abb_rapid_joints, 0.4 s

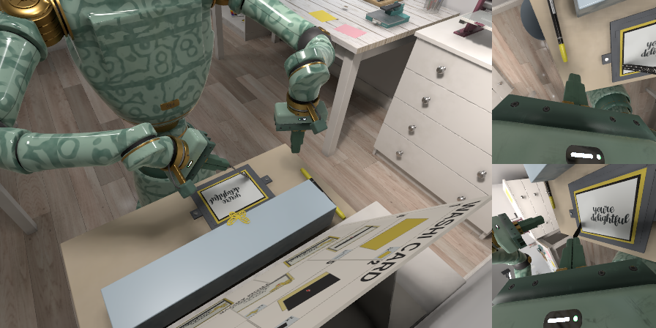R joints 77 36 -77 99 117 -58 -114, 500 -6 95, 0 76 -65, 0 -65 -76, 0. L joints 71 31 -56 94 118 -139 76, 531 182 79, 1 0 -100, -48 -88 -1, 0. Torso joints 272. Base. Camera 945 -219 616, -58 36 -73, 53 85 0
T_ROB_R: MoveAbsJ [77.3,36.2,-77.4,99.1,116.6,-57.8,-114.5], vmax, fine, tool0;
T_ROB_R: g_MoveTo 0.1;
T_ROB_L: MoveAbsJ [71.3,31.0,-55.9,94.1,118.0,-138.6,75.7], vmax, fine, tool0;
T_ROB_L: g_MoveTo 0.0;
Set_torso [271.9];
Set_base [0.0,0.0,0.0];

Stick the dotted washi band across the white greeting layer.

T_ROB_R: MoveAbsJ [77.2,36.3,-77.3,99.0,116.8,-57.9,-114.7], vmax, fine, tool0;
T_ROB_L: MoveAbsJ [72.1,15.3,-54.6,77.3,106.8,-136.6,70.6], vmax, fine, tool0;
Set_base [-0.1,0.0,0.0];
